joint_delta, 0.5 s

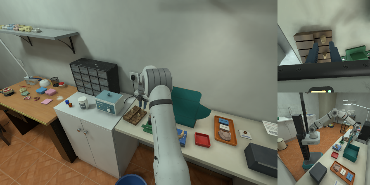R joints 12 47 75 0 59 -139, 694 -132 73, -2 0 -100, -79 -61 1, 26. Torso joints 493. Base. Camera 8 122 692, 79 -26 -56, -31 -95 0

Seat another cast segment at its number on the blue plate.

R500506510499478503500
